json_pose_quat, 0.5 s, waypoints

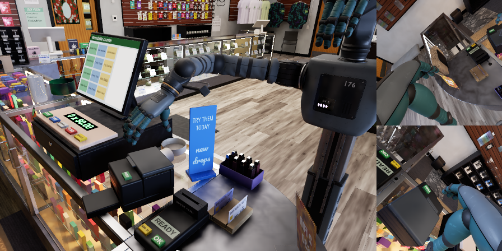R 565 -362 174, 10 -18 -98, 99 4 9, 96, tips 15 -25 116, 21 117 117, 4 118 118, -13 119 115, -28 115 94. L 325 -3 461, 0 0 -100, -100 0 0, 96, tips 15 12 123, 21 -106 124, 4 -106 125, -13 -107 122, -28 -104 102. Camera 979 170 517, -67 -62 -42, -68 73 2
{"right": {"position": [0.565, -0.362, 0.174], "rotation": [0.101, 0.692, 0.714, -0.032], "gripper": 0.096, "thumb": [0.015, -0.025, 0.116], "index": [0.021, 0.117, 0.117], "middle": [0.004, 0.118, 0.118], "ring": [-0.013, 0.119, 0.115], "little": [-0.028, 0.115, 0.094]}, "left": {"position": [0.325, -0.003, 0.461], "rotation": [0.000, 0.707, -0.707, -0.001], "gripper": 0.096, "thumb": [0.015, 0.012, 0.123], "index": [0.021, -0.106, 0.124], "middle": [0.004, -0.106, 0.125], "ring": [-0.013, -0.107, 0.122], "little": [-0.028, -0.104, 0.102]}}

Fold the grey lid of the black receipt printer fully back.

{"right": {"position": [0.585, -0.357, 0.146], "rotation": [0.002, 0.786, 0.618, 0.006], "thumb": [0.015, -0.024, 0.116], "index": [0.022, 0.114, 0.119], "middle": [0.004, 0.115, 0.121], "ring": [-0.013, 0.115, 0.117], "little": [-0.029, 0.113, 0.096]}, "left": {"position": [0.324, -0.004, 0.461], "rotation": [0.000, 0.707, -0.707, 0.000]}}
